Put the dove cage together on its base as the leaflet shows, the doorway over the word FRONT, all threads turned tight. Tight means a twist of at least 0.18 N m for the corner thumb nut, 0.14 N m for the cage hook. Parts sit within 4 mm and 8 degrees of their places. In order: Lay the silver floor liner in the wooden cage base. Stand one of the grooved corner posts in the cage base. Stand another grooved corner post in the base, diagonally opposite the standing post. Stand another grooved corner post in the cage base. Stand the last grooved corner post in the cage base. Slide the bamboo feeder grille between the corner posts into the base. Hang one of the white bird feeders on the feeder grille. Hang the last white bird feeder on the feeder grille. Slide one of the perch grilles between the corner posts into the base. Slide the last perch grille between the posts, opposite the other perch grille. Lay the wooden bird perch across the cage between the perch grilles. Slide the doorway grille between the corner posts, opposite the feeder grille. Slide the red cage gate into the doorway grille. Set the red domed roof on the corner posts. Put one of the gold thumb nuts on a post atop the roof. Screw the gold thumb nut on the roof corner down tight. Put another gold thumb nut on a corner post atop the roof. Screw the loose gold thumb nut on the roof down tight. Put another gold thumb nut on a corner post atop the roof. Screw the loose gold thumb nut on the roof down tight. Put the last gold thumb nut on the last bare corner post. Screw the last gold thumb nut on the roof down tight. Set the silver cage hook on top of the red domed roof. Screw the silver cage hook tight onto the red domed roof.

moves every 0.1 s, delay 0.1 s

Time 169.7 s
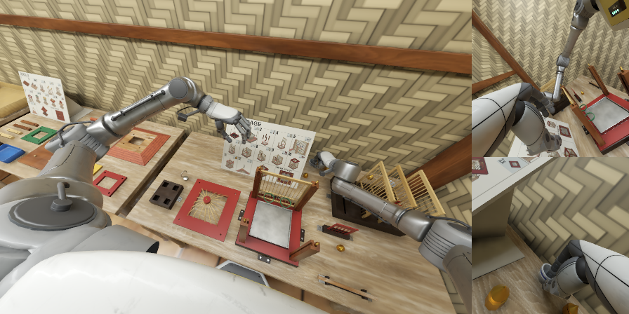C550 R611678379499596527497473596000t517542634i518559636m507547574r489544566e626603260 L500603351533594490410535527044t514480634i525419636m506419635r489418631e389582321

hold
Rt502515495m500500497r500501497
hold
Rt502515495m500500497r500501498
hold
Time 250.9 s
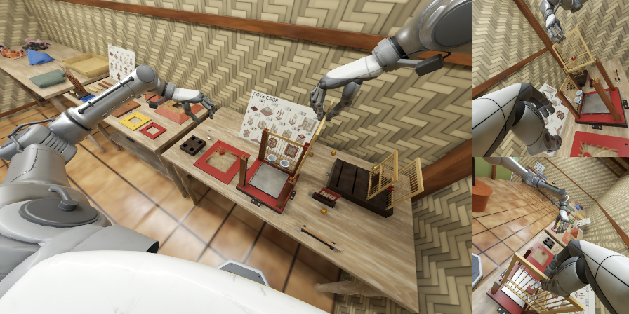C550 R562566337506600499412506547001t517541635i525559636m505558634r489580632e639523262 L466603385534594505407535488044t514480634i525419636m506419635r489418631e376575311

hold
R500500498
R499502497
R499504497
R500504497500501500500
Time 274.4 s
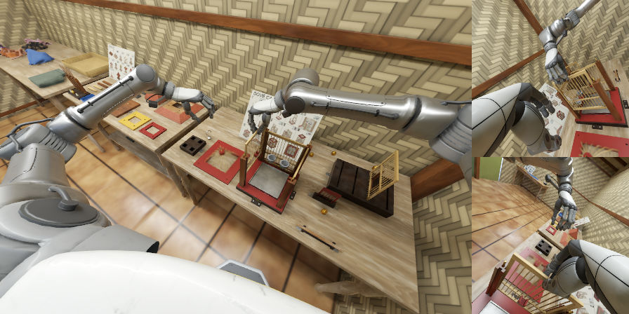C550 R522608366498600501414498551001t517543634i525560636m506560636r489580632e611549296 L466603385534594505407535488044t514480634i525419636m506419635r489418631e376575311

R500524498
R501515499
R501509499
R500507498
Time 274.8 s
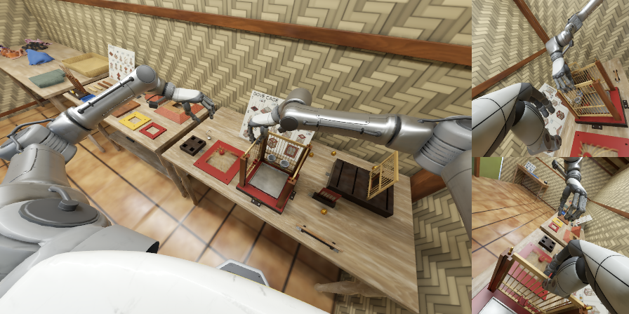C550 R522620366498600501414498551001t517543634i525560636m506560636r489580632e611557296 L466603385534594505407535488044t514480634i525419636m506419635r489418631e376575311

R500506498
R501503498
hold
hold
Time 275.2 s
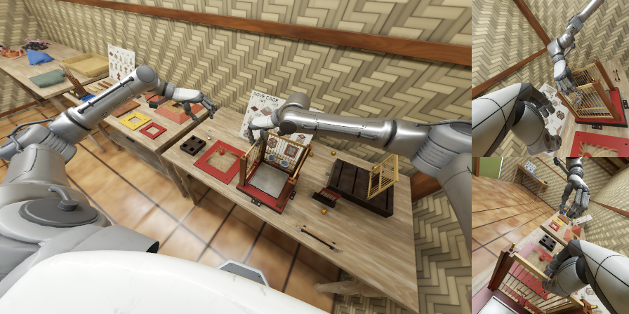C550 R522623366497600501414497551001t517543634i525560636m506560636r489580632e610559296 L466603385534594505407535488044t514480634i525419636m506419635r489418631e376575311

hold
Rt501507498i499496499m500496499
Rt500499500i500499500m500499500
Ri500501500m500501500r500501500
hold
R500500499t500500499i500501500m500502500r500502500
Rt500499500i500501500r500502500
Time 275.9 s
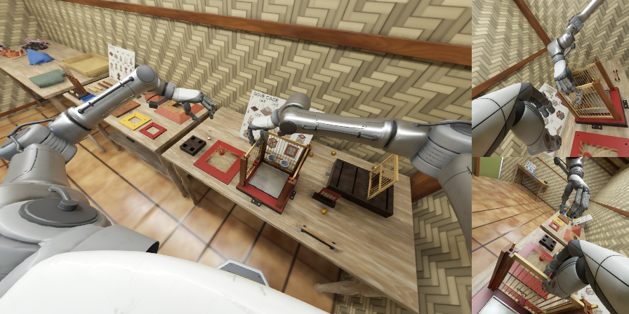C550 R522623366497600501414497551004t517541635i525562636m506561636r489580632e611559296 L466603385534594505407535488044t514480634i525419636m506419635r489418631e376575311

Rt499495500i500506500m500505500r500505500
Rt499491500i500508499m500507499r500508500
Rm500507499
Rr500502500
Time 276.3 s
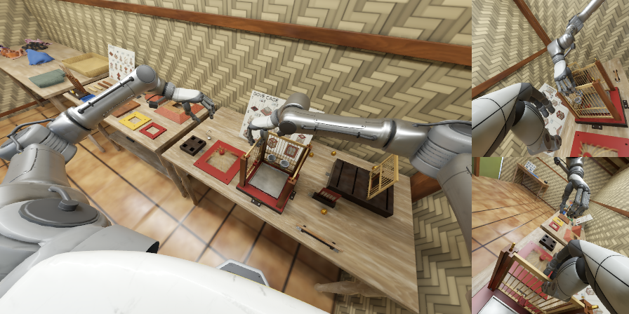C550 R522623366498600501414497551014t516536634i525567636m506566636r489586632e610559296 L466603385534594505407535488044t514480634i525419636m506419635r489418631e376575311

Ri500501500
R501499498r500498500
Rr500497500
Rr500497500
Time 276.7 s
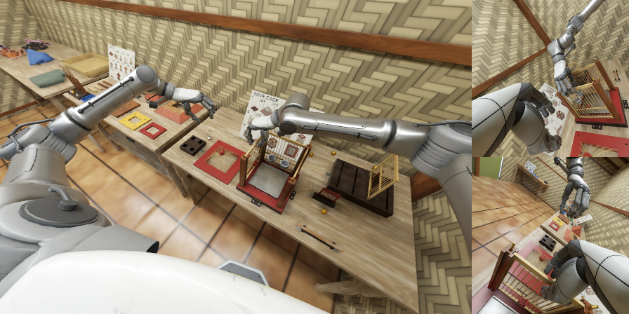C550 R522623366498600501414497551022t515532634i525570635m506570635r489587632e610559296 L466603385534594505407535488044t514480634i525419636m506419635r489418631e376575311

Rr500497500
Rr500497500
Rr500497500
Rr500497500
Rr500497500
Rr500497500
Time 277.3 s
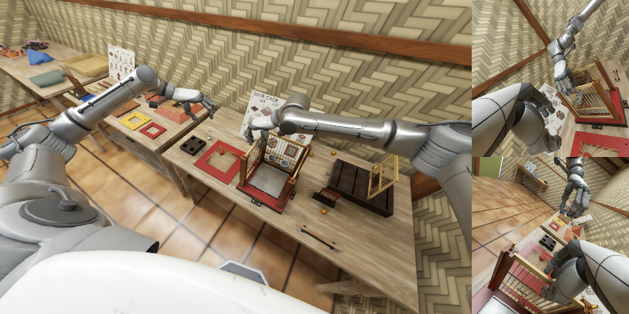C550 R522623366498600501414497551022t515531634i525570635m506570635r489582632e610559296 L466603385534594505407535488044t514480634i525419636m506419635r489418631e376575311

Rr500497500
R500493498r500497500
R500482498
R504473497r500498500e503481500
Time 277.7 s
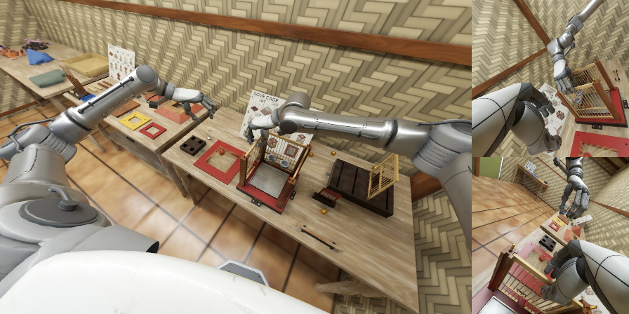C550 R522621366498600501414497551022t515531634i525570635m506570635r489578632e610559296 L466603385534594505407535488044t514480634i525419636m506419635r489418631e376575311

R511467495r500497500
R523471492
R538482487r500497500
R546491484r500497500
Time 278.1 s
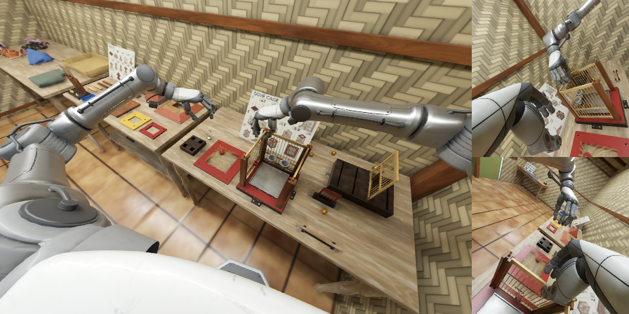C550 R529609364498600501414497551022t515531634i525570635m506570635r489575632e616550293 L466603385535594505407535488044t514480634i525419636m506419635r489418631e376575311

R548494483r500497500
R541496485r500497500
R530497489e516496484
R518499493e508497492
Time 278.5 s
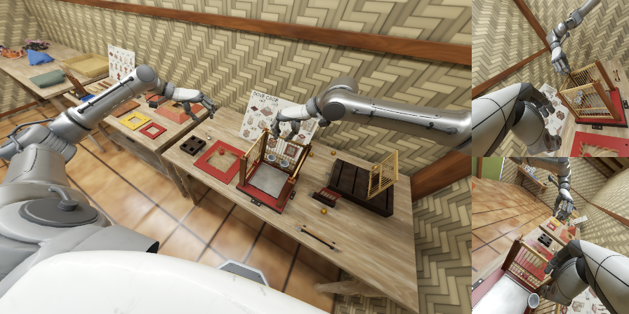C550 R546607358497600502414497551023t515531634i525570635m506570635r489571632e628548282 L466603385534594505407535488044t514480634i525419636m506419635r489418631e375575311

R508500496e502499498
hold
R501499499
hold
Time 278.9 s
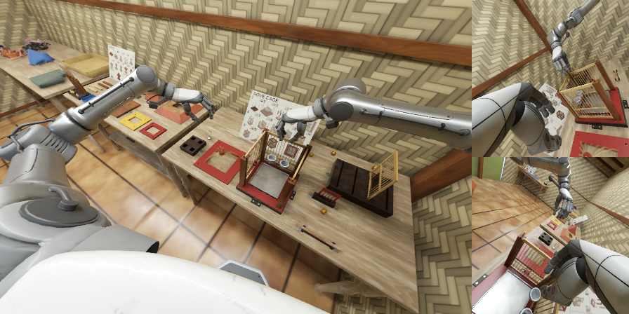C550 R550607357497600501414497551023t515531634i525570635m506570635r489570632e631548279 L466603385534594505407535488044t514480634i525419636m506419635r489418631e376575311

Rt500499501i500502501m500499500
Rt498490502i499512503m499492496r499495497
Rt496476502i497526502m499478474r499480483
Rt495469500i495534499m500477455r500472462
Rt496470497i495528496m501489457r501479452
